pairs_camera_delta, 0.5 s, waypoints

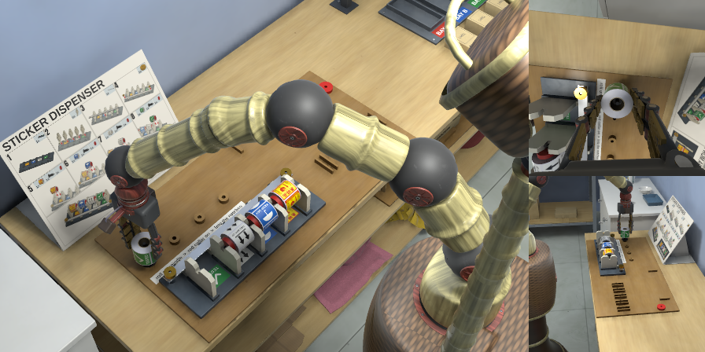R -267 153 1666, 0 62 78, -82 -45 36, 56. Base. Camera 1492, -1 -62 -79

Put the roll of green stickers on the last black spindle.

position x=+0 y=+12 z=+15 rotation rx=+0.0 ry=+0.1 rz=-0.1 grip=-8 | base forward=+0 left=+1 turn_left=+0.0
